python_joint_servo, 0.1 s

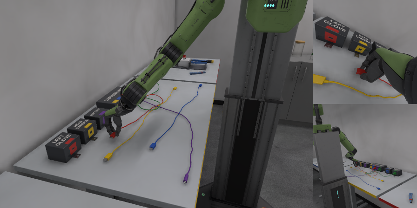R joints -4 37 77 -83 106, 333 -538 39, 1 -2 -100, -28 -96 2, 9, tips 14 33 124, 24 58 126, 5 58 125, -10 42 56. Torso joints 902. Base. Camera 1002 -109 517, -86 -31 -41, -34 94 -1
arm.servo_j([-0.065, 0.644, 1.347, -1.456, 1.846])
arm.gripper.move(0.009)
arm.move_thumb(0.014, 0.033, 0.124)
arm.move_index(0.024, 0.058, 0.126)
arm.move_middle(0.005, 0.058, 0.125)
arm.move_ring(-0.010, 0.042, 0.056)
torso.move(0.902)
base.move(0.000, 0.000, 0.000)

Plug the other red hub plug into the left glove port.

arm.servo_j([0.049, 0.619, 1.251, -1.561, 1.905])
arm.gripper.move(0.000)
arm.move_thumb(0.017, 0.055, 0.117)
arm.move_index(0.022, 0.047, 0.122)
arm.move_middle(0.005, 0.050, 0.121)
